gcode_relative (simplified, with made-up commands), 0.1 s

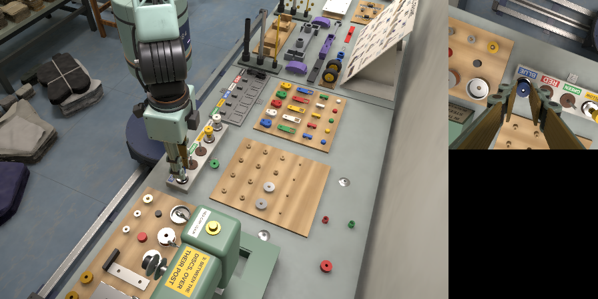R 474 -606 861, 0 0 -100, -21 98 0, 25. Base. Camera 817 -1062 1590, -27 59 -76, 91 42 0

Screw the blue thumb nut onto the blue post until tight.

G91 G1 X0.0 Y0.0 Z0.0 A0.0 B0.0 C0.0 S35.8
